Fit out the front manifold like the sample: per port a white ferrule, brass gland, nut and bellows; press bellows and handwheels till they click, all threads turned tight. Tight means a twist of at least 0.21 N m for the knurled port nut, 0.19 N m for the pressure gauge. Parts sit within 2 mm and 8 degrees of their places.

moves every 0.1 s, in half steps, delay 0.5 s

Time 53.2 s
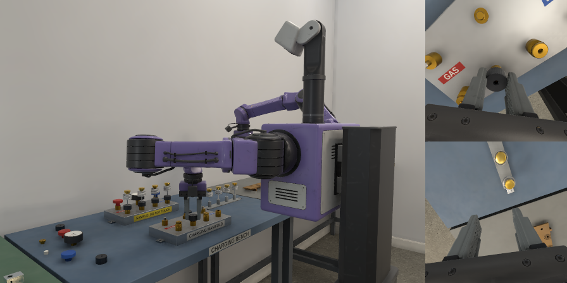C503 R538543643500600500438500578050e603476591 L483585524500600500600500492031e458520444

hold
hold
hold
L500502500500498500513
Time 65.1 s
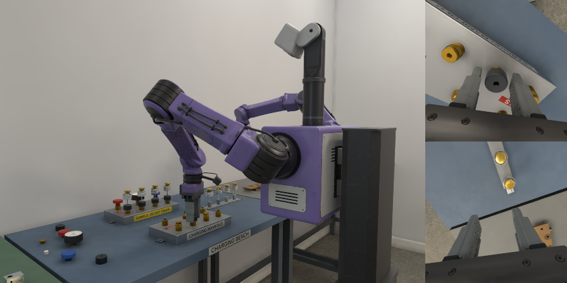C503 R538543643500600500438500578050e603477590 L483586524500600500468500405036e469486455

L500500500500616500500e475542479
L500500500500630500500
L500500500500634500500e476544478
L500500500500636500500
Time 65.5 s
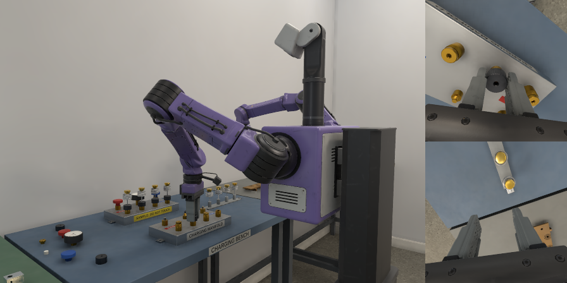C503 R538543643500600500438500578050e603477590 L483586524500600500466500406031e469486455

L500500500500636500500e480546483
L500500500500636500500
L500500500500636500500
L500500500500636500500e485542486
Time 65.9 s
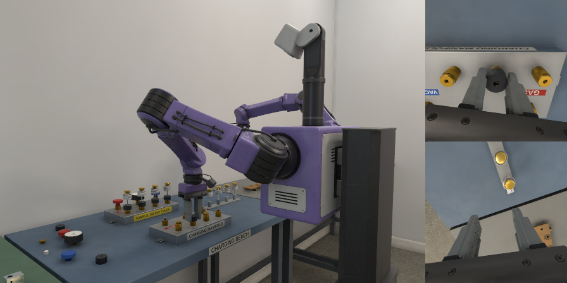C503 R538543643500600500438500578050e603477590 L483586524500600500416500446031e465491452

L500500500500636500500
L500500500501636498500
L500500500501636498500e492532490
L500500500500636500500e492534490
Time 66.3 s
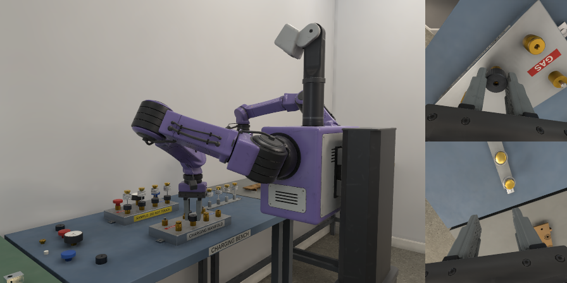C503 R538543643500600500438500578050e603477590 L483586524500600500402500521031e462498450

L500500500502636501500
L500500500502636501500e494536491
L500500500502636501500
L500500500500636500500e495532492
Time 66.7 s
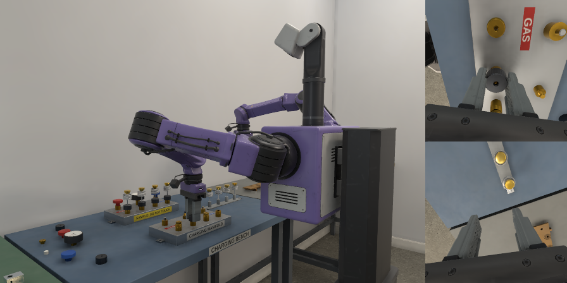C503 R538543643500600500438500578050e603477590 L483586524500600500446500584031e460505448

L500500500500636500500
L500500500500636500500e495536492
L500500500500636500500
L500500500500636500500
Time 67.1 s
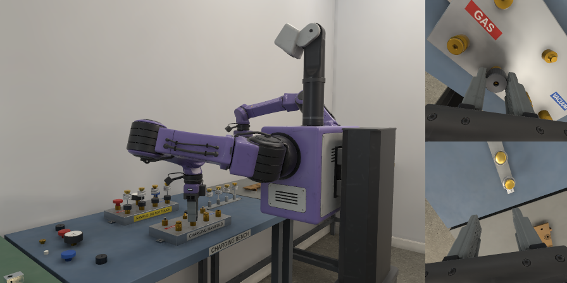C503 R538543643500600500438500578050e603477590 L483586524500600499522501598031e459510446

L500500500500634500500e499526494
L500500500500636500500
Re499504497 L500500500500636500500e500532493
L500500500500628500500
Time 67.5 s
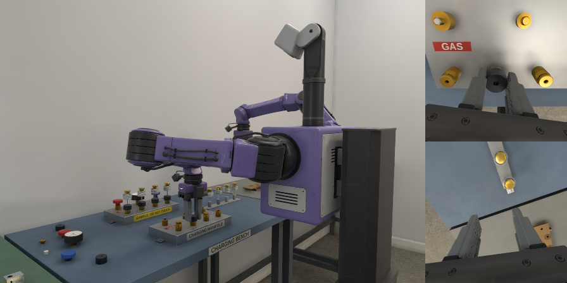C503 R538543643500600500438500578050e603477590 L483587524500600499589501545031e458517445

L498500499500592500500
L498500499500550500500
hold
hold
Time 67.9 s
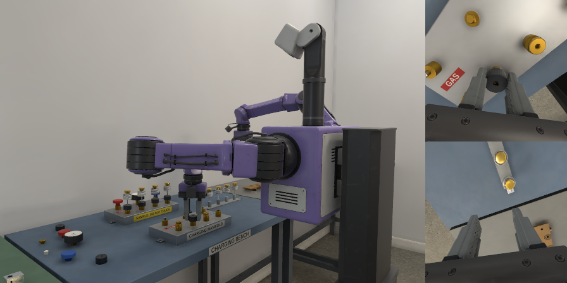C503 R538544643500600500438500578050e603477590 L483587524500600500598500478031e458520445

hold
hold
L500500500500500500513
hold
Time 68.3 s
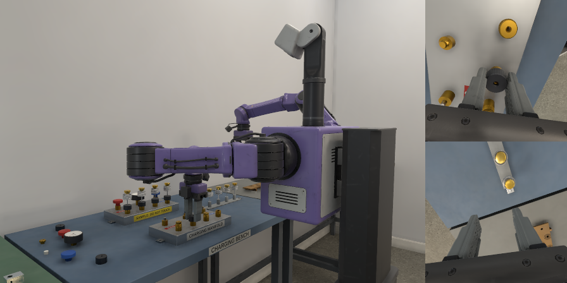C503 R539543643500600500438500578050e603477590 L483587524500600500576500435031e458524444

hold
hold
L500498500501476498500
L500498500501434498500e500488500
L500500500500396500500
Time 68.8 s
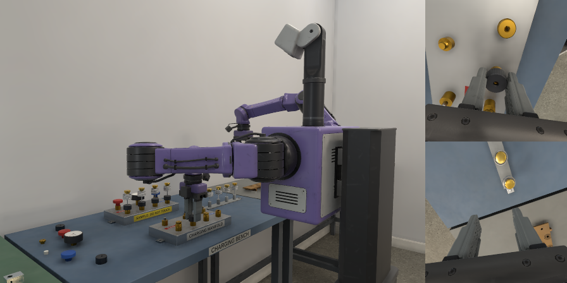C503 R539543643500600500438500578050e603477590 L482587524499600500575500434039e458524444

L500500500500376500500e499480502
L501500498500368500500
L500498500500366500500
L500500500500364500500e501474503
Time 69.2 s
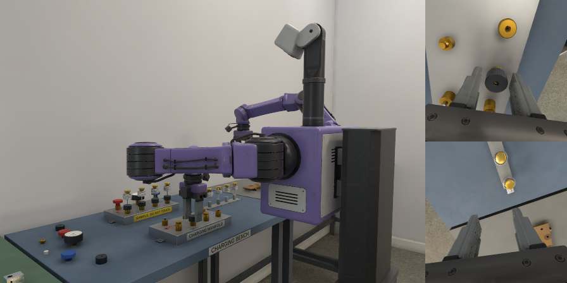C503 R538543643500600500438500578050e603477590 L482587524500600500577500436044e458523444

L500500500500364500500
L500500500500364500500
L500500500500364500500e502474504
L500498500500364500500
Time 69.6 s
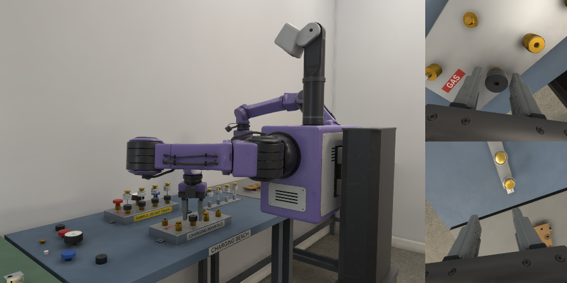C503 R538543643500600500438500578050e603476590 L482586524500600500600500495044e458520444

L501498498498364499500
L500498500499364497500e506468506
L500500500500364500500
L500500500500364500500e506474506
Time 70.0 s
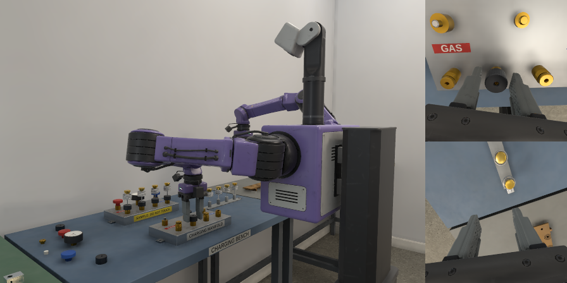C503 R538544643500600500438500578050e603476590 L482587524500600500574500567044e458515445

L500500500500366500500
L500500500500366500500
L500500500500364500500e510464511
L500498500500364500500
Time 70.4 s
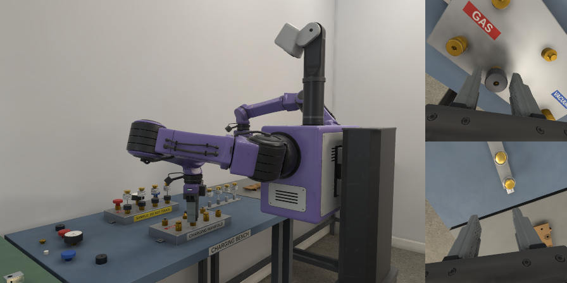C503 R538543643500600500438500578050e603477590 L482586524500600500505500600044e459510446

L501500498500364500500e511468512
L501500498499364497500
L500500500499364497500
L500498500500364500500e517460514
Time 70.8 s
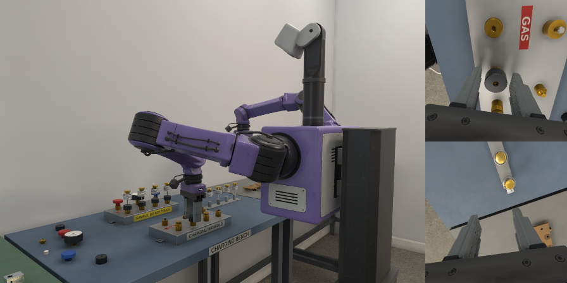C503 R538543643500600500438500578050e603477590 L482587524500600500433500575044e460504448

L500498500500364500500
L500500500500388500500
L500498500500430500500
hold
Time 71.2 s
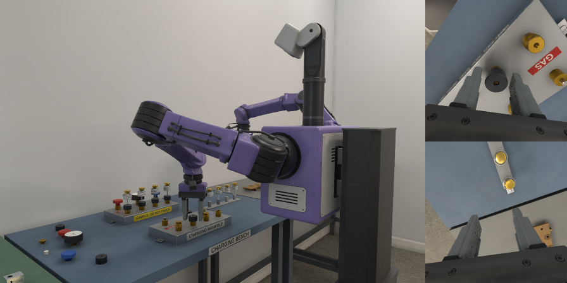C503 R538544643500600500438500578050e603477590 L483587524500600500400500505044e462498450

hold
L500500500
hold
L500500500500500500460
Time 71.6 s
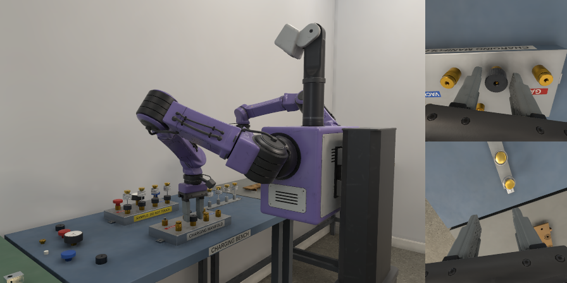C503 R538543643500600500438500578050e603477590 L483587524500600500424500435044e465491452

L500500500500500500460
L500500500500500500461
hold
L500500500500508500500
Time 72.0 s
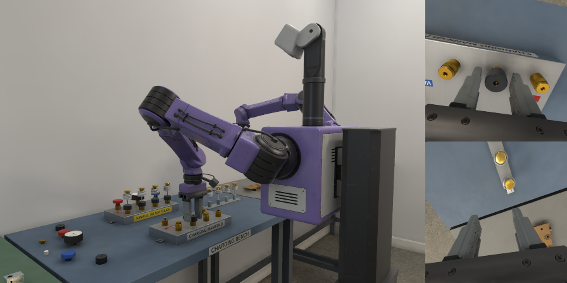C503 R538543643500600500438500578050e603477590 L482586524500600500434500425044e466490453

L500500500500542500500e488520490
L500500500500584500500
L500500500500614500500
L500500500500628500500e480542483
L500500500500630500500
